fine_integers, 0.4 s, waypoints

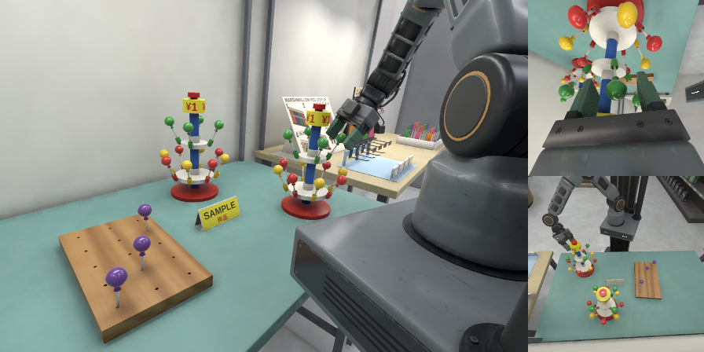R 481 -173 222, 15 53 -84, -98 -3 -19, 60. Base. Camera -72 400 365, 81 -49 -34, -49 -87 7
48099,-17297,22212,-19135,17670,3524,6040,0,0,0

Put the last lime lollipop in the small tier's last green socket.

48114,-17299,22221,-19139,17675,3521,9400,17,0,0
